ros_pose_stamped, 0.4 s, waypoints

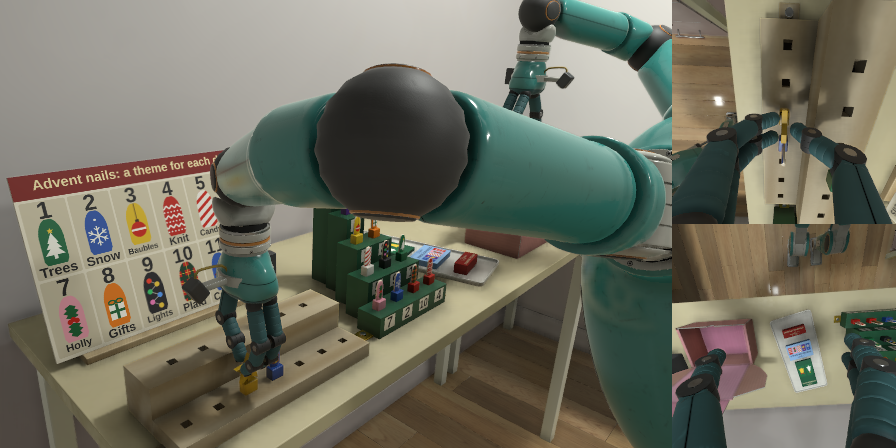R 393 -197 296, 0 0 -100, 0 100 0, 126, tips 0 -75 146, 12 74 147, -12 74 147. L 408 459 77, -1 0 -100, 100 1 -1, 11, tips 0 15 145, 12 -13 147, -12 -13 147. Base. Camera -59 794 449, 66 -68 -32, -71 -70 4
right_pose: {position: {x: 0.3927, y: -0.1974, z: 0.2963}, orientation: {x: 0.000, y: -1.000, z: 0.000, w: 0.000}}
right_gripper: {position: 0.1261}
right_thumb: {thumb_x: 0.0000, thumb_y: -0.0749, thumb_z: 0.1456}
right_index: {index_x: 0.0115, index_y: 0.0736, index_z: 0.1467}
right_middle: {middle_x: -0.0115, middle_y: 0.0736, middle_z: 0.1467}
left_pose: {position: {x: 0.4081, y: 0.4590, z: 0.0766}, orientation: {x: -0.705, y: -0.709, z: 0.001, w: 0.004}}
left_gripper: {position: 0.0113}
left_thumb: {thumb_x: 0.0000, thumb_y: 0.0153, thumb_z: 0.1451}
left_index: {index_x: 0.0115, index_y: -0.0129, index_z: 0.1469}
left_middle: {middle_x: -0.0115, middle_y: -0.0133, middle_z: 0.1466}
base: {forward: 0.0000, left: 0.0000, turn_left: 0.000}

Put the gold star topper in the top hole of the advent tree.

right_pose: {position: {x: 0.3922, y: -0.1965, z: 0.2968}, orientation: {x: 0.000, y: -1.000, z: 0.000, w: 0.000}}
left_pose: {position: {x: 0.4085, y: 0.4589, z: 0.0706}, orientation: {x: -0.705, y: -0.709, z: 0.000, w: 0.003}}
left_gripper: {position: 0.0003}
left_thumb: {thumb_x: 0.0000, thumb_y: 0.0115, thumb_z: 0.1452}
left_index: {index_x: 0.0115, index_y: -0.0064, index_z: 0.1465}
left_middle: {middle_x: -0.0115, middle_y: -0.0055, middle_z: 0.1466}
base: {forward: -0.0001, left: 0.0000, turn_left: 0.000}
